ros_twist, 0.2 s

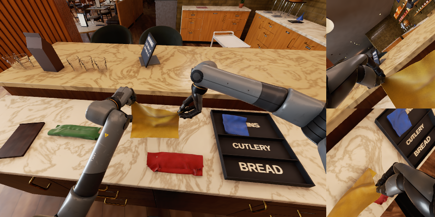R 561 -36 184, -18 74 -65, -7 -67 -74, 0, tips 16 42 124, 24 50 125, 6 47 125, -13 48 121. L 587 202 212, 52 -7 -85, -84 12 -53, 0, tips 17 -45 123, 24 -53 125, 6 -49 123, -13 -48 121. Base. Head 6 46. Camera 130 8 644, 69 7 -72, 10 -100 0

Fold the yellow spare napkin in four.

right_twist: {linear: {x: 0.084, y: 0.003, z: -0.061}, angular: {x: 0.03, y: -0.18, z: 0.03}}
right_gripper: {position: 0.000}
right_thumb: {thumb_x: 0.000, thumb_y: 0.000, thumb_z: 0.000}
right_index: {index_x: 0.000, index_y: 0.000, index_z: 0.000}
right_middle: {middle_x: 0.000, middle_y: 0.000, middle_z: 0.000}
right_ring: {ring_x: 0.000, ring_y: 0.000, ring_z: 0.000}
left_twist: {linear: {x: 0.068, y: 0.003, z: -0.069}, angular: {x: 0.00, y: 0.00, z: 0.00}}
left_gripper: {position: 0.000}
left_thumb: {thumb_x: 0.000, thumb_y: 0.000, thumb_z: 0.000}
left_index: {index_x: 0.000, index_y: 0.000, index_z: 0.000}
left_middle: {middle_x: 0.000, middle_y: 0.000, middle_z: 0.000}
left_ring: {ring_x: 0.000, ring_y: 0.000, ring_z: 0.000}
cmd_vel: {linear: {x: 0.000, y: 0.000}, angular: {z: 0.00}}
head: {pan: 0.00, tilt: 0.00}
